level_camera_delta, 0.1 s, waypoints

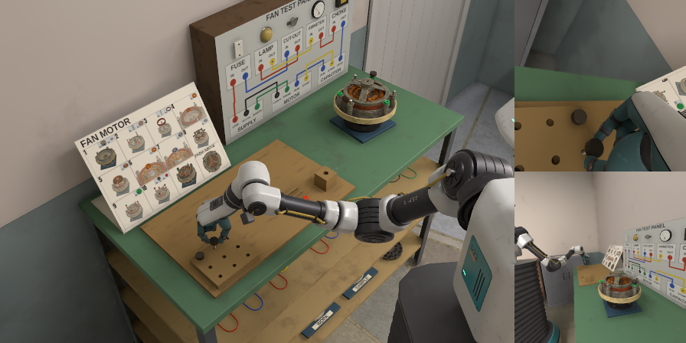R -157 1034 886, -5 100 -1, -100 -6 -5, 9, tips 15 29 124, 15 62 125, 7 44 65, -10 41 58, -22 41 52. Base. Camera 1098, -3 67 74, 100 4 0

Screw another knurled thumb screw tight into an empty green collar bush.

R510454523500476499491t501514496i502486495m500501497r500500500l500500500 B500500500
